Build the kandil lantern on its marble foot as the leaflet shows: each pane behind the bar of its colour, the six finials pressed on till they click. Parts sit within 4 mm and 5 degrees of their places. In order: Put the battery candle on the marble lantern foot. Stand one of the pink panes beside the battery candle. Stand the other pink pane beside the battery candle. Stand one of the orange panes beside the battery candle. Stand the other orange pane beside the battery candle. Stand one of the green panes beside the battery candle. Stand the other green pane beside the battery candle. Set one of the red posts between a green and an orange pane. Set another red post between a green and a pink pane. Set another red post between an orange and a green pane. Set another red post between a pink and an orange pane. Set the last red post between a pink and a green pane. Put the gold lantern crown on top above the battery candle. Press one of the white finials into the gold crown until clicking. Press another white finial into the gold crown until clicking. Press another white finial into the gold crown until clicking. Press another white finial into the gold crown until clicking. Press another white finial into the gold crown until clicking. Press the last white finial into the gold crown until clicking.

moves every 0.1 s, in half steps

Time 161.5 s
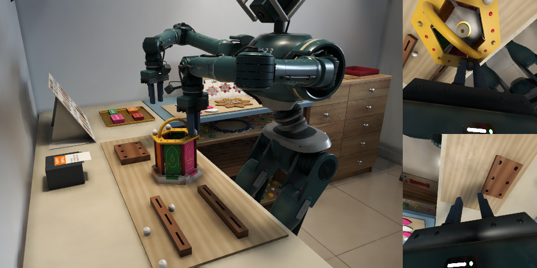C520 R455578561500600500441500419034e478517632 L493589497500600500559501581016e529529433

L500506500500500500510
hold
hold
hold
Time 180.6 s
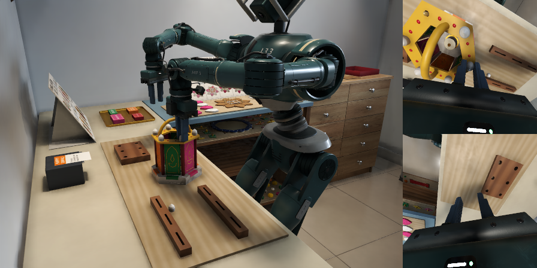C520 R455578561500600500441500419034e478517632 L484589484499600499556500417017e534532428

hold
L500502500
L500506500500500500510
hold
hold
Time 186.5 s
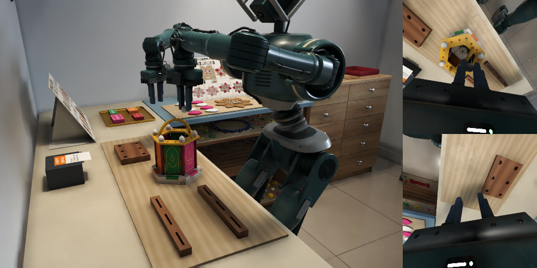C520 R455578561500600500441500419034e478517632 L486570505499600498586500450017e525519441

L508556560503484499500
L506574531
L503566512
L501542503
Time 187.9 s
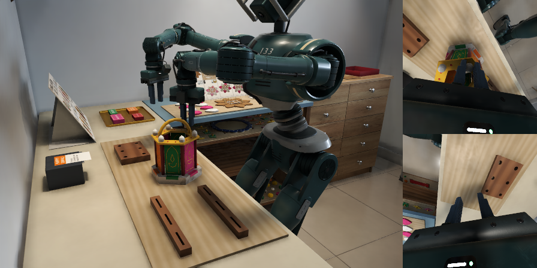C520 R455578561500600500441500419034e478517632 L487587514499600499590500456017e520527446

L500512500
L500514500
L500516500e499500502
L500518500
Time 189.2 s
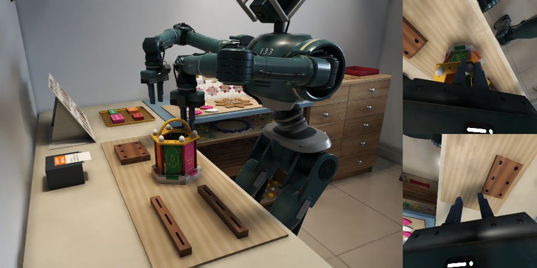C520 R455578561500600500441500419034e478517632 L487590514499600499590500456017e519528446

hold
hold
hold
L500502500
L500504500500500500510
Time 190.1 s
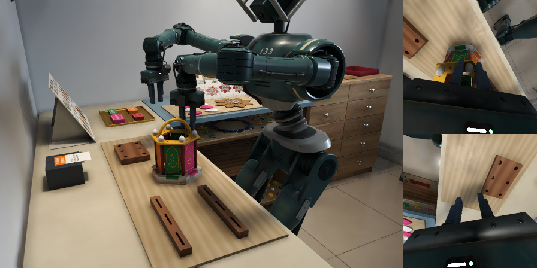C520 R455578561500600500441500419034e478517632 L487590514499600499590500456027e519528446

L501480498
L502458496
L506432481
L513418460500500500510
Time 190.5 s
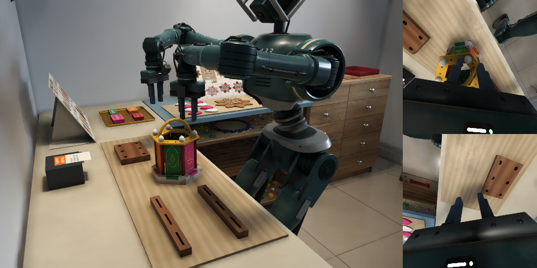C520 R455578561500600500441500419034e478517632 L488579511499600499590500456038e521524445

L522426431e547466442
L529450410e560480428
L534474397501500498500e572492420
L535492395e578504423
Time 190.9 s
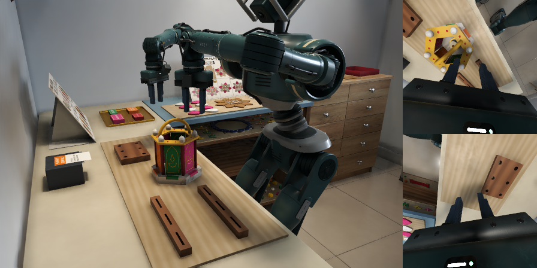C520 R455578561500600500441500419034e478517632 L494570492499600499590500456044e533519431

L535502395
L535506391
L534508393
L534508399
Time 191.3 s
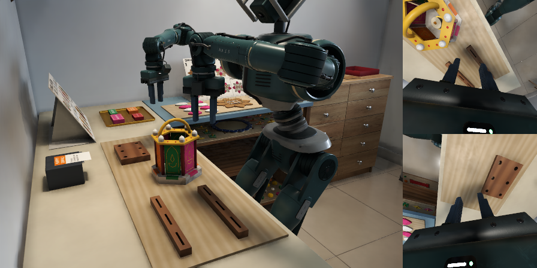C520 R455578561500600500441500419034e478517632 L502571470500600500590500456044e551523417

L527504420e573510464
L519504443
L508502471
hold
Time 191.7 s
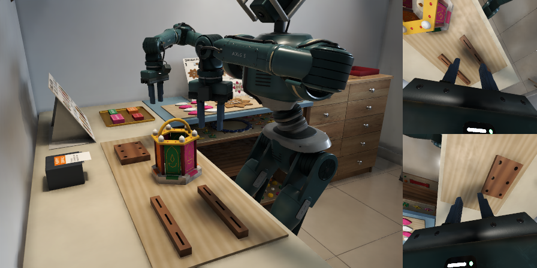C520 R455578561500600500441500419034e478517632 L505572459500600499590500456044e563525412

L500500500
hold
hold
hold
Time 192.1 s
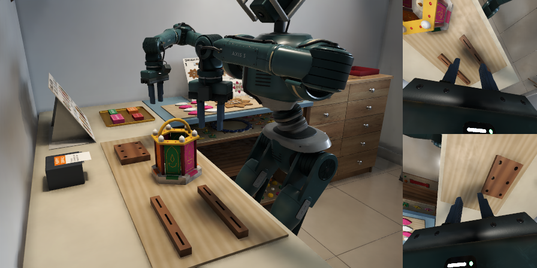C520 R455578561500600500441500419034e478517632 L505572459500600499590500456044e562525412

hold
hold
hold
hold
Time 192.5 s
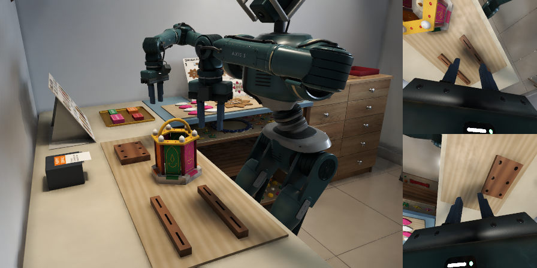C520 R455578561500600500441500419034e478517632 L505572459500600499590500456044e562525412

done
